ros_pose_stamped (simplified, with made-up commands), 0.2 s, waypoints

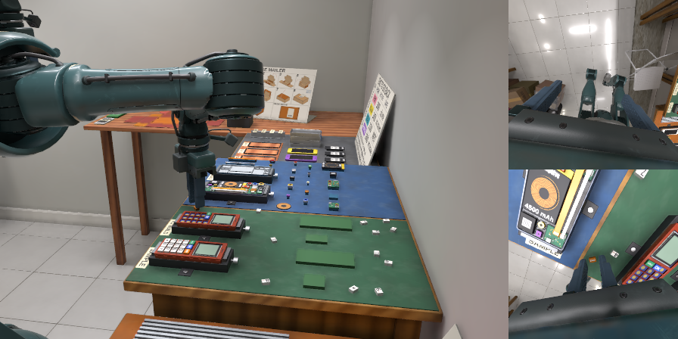R 387 -287 26, 0 0 -100, -48 -88 0, 22. L 313 162 269, 0 0 -100, 0 -100 0, 110. Base. Camera -349 -828 428, 83 44 -34, 47 -88 0
right_pose: {position: {x: 0.3868, y: -0.2867, z: 0.0255}, orientation: {x: -0.969, y: 0.247, z: 0.000, w: 0.002}}
right_gripper: {position: 0.0222}
left_pose: {position: {x: 0.3133, y: 0.1619, z: 0.2693}, orientation: {x: 1.000, y: 0.001, z: 0.000, w: 0.001}}
left_gripper: {position: 0.1100}
base: {forward: 0.0000, left: 0.0000, turn_left: 0.000}

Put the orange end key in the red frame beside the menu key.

right_pose: {position: {x: 0.3870, y: -0.2854, z: 0.0190}, orientation: {x: -0.968, y: 0.251, z: 0.000, w: 0.003}}
left_pose: {position: {x: 0.3133, y: 0.1619, z: 0.2692}, orientation: {x: 1.000, y: 0.001, z: 0.000, w: 0.001}}
